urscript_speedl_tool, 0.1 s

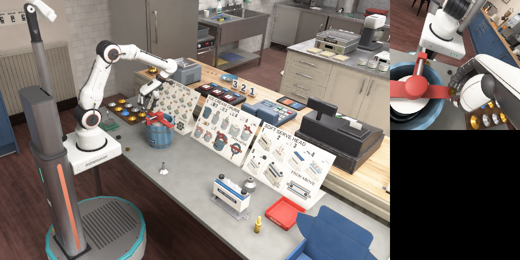R -250 937 1739, 0 100 -1, -95 0 -31, 13, tips 14 50 175, 34 84 177, 8 84 176, -14 61 79, -31 59 73. Base. Camera 1133, 2 53 85, 100 -4 0

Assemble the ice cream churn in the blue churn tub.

speedl(in_tool([0.000, 0.000, 0.000, -0.03, -0.02, 0.37]), a=5)
rq_move(255)
set_thumb([0.000, 0.000, 0.000])
set_index([0.000, 0.000, 0.000])
set_middle([0.000, 0.000, 0.000])
set_ring([0.000, 0.000, 0.000])
set_little([0.000, 0.000, 0.000])
set_base([0.000, 0.000, 0.00])
